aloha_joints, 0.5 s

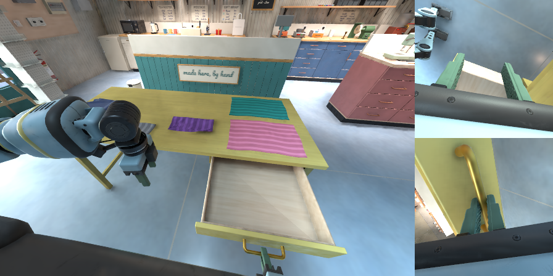R joints 41 44 -104 118 -50 -88 19, 282 -178 714, 87 0 -49, -49 0 -87, 12. L joints 107 57 -85 127 89 -92 -10, 392 236 979, 0 0 -100, 99 17 0, 60. Torso joints 450. Base. Head 9 43. Camera 172 12 1369, 72 11 -68, 15 -99 0
[1.875, 0.992, -1.485, 2.209, 1.560, -1.613, -0.183, 0.54, 0.715, 0.760, -1.817, 2.064, -0.873, -1.529, 0.333, 0.11, 0.450, 0.000, 0.000, 0.000, 0.149, 0.749]

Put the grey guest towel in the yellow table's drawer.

[1.876, 0.993, -1.485, 2.211, 1.560, -1.614, -0.182, 0.54, 0.704, 0.766, -1.826, 2.077, -0.880, -1.536, 0.338, 0.33, 0.450, 0.000, 0.000, 0.000, 0.149, 0.749]
